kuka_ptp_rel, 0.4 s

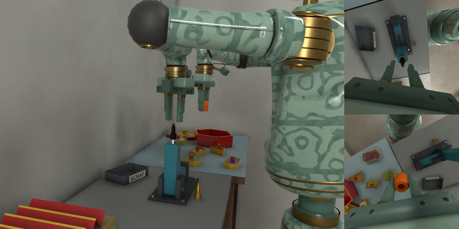R joints 97 33 -87 116 128 -113 120, 405 -107 1024, 0 0 -100, 0 100 0, 33. L joints 101 37 -95 117 125 -104 -171, 408 130 1010, 0 0 -100, -97 24 0, 34. Torso joints 339. Base. Camera 16 918 1140, 45 -88 -14, -89 -46 3

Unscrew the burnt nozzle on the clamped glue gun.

R: PTP_REL {A1 0.01, A2 -0.06, A3 -0.01, A4 -0.05, A5 0.01, A6 -0.01, A7 0.01}
R: GRIP(22.5)
L: PTP_REL {A1 -2.04, A2 0.77, A3 0.03, A4 0.48, A5 -2.20, A6 0.45, A7 -1.87}
